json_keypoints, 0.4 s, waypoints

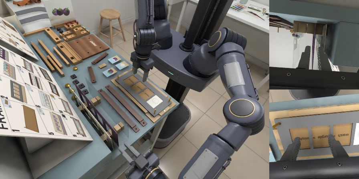R 319 -29 78, 0 0 -100, 1 100 0, 61. L 612 203 72, -1 -97 -26, 100 0 -3, 16. Base. Camera 742 344 634, -47 -44 -77, -74 67 7
{"right": {"points": [318.1, -29.0, 198.0, 318.1, -69.3, 78.0, 319.0, 11.8, 78.1]}, "left": {"points": [612.6, 319.3, 102.4, 629.7, 203.3, 71.1, 594.1, 203.3, 72.1]}, "base": [0.0, 0.0, 0.000]}

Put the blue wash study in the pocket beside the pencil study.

{"right": {"points": [295.4, -187.7, 189.8, 294.8, -228.0, 69.8, 296.4, -147.0, 69.9]}, "left": {"points": [612.5, 318.7, 102.6, 629.6, 202.8, 71.3, 594.0, 202.7, 72.3]}, "base": [0.2, 0.0, 0.000]}
